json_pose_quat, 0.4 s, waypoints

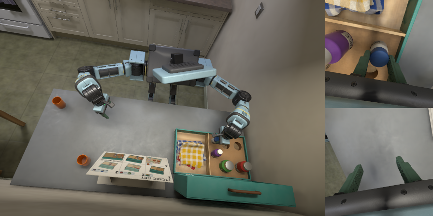R 460 -388 184, 3 24 -97, 99 -16 -1, 72. L 579 344 96, -1 0 -100, -99 10 1, 37. Base. Camera 858 -172 1111, -43 11 -90, -2 99 13
{"right": {"position": [0.460, -0.388, 0.184], "rotation": [0.082, -0.756, -0.643, -0.089], "gripper": 0.072}, "left": {"position": [0.579, 0.344, 0.096], "rotation": [0.002, 0.670, -0.743, -0.005], "gripper": 0.037}, "base": [0.000, 0.000, 0.000]}

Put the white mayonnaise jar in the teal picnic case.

{"left": {"rotation": [0.002, 0.670, -0.742, -0.004], "gripper": 0.052}}
